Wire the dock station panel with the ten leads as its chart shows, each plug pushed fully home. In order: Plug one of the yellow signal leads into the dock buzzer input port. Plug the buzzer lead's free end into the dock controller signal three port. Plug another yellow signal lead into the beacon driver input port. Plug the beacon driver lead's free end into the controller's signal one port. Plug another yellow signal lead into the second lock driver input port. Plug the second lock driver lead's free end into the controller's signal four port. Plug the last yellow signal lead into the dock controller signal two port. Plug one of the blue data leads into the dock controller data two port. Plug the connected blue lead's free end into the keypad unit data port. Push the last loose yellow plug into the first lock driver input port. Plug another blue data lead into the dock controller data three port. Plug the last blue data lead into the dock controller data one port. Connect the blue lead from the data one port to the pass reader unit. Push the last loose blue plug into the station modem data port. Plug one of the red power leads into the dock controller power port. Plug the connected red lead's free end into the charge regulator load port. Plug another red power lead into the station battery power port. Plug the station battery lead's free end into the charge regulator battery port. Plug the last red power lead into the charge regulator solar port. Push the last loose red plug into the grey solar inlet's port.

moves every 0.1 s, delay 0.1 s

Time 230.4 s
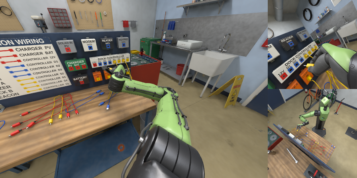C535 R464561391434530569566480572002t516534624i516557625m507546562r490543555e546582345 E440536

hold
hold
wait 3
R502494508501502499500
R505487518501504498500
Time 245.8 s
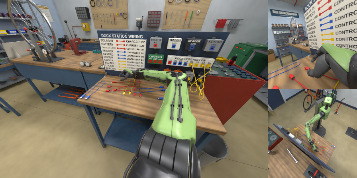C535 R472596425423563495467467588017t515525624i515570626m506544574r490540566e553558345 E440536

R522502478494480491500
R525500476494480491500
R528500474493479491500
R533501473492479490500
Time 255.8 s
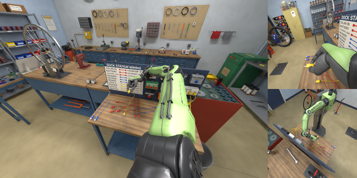C535 R491604394464569437413500549001t514536624i516559625m507545562r490544556e547552347 E440536

R462472491498501505500
R454484488499503505500
R453486488499506505500t503523490i504477490m500500501
R461481493498508505500t504527487i505473487
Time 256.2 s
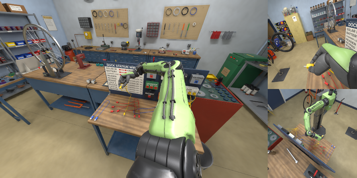C535 R474593390458565436414495551001t514536624i516559625m507545562r490544556e546546348 E440536

R486472506496508504500t505531485i506469484
R513464519495507502500t506534482i505465480
R529462523494505500500t506533483i506466481
R534463520495503499500t505526488i505473487m500500499
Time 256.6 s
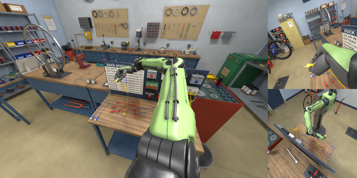C535 R471580394449559437420496560000t514536623i516558625m507545563r490544556e546543347 E440536

R533460515497502498500t506530485i506469484
R529456511498502498500t506534482i507466481
R521451507501502498500t507538478i508463477
R515448503503502498500t507539477i508461475m500500501
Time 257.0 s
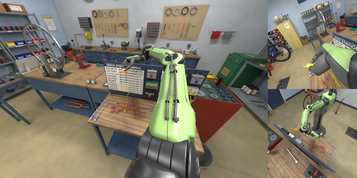C535 R484562401448557437423500564000t514536623i516559625m507545562r490544556e544538346 E440536

R506446500505501498500
R498447497507501499500t507536480i508463478
R493457496506501499500t507532483i507466481
R493472496505501499500t507533482i507465480
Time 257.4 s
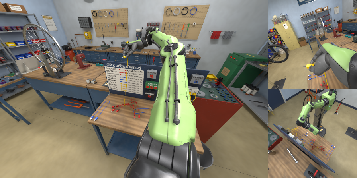C535 R486539401448564443425496566000t514537623i516559625m507545563r490544556e540528344 E440536

R496486498t507537479i508462477
R499496500t507539477i509461475
hold
hold
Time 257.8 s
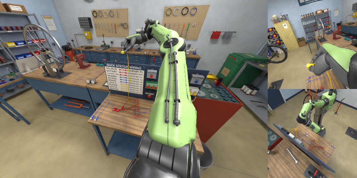C535 R485534401448566446425495566000t514537623i516559625m507545563r490544556e538523343 E440536

hold
hold
hold
hold
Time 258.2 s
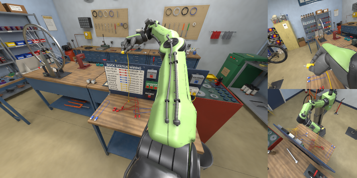C535 R485534401448566446425495566000t514537623i516559625m507545563r490544556e539523343 E440536

hold
hold
hold
hold
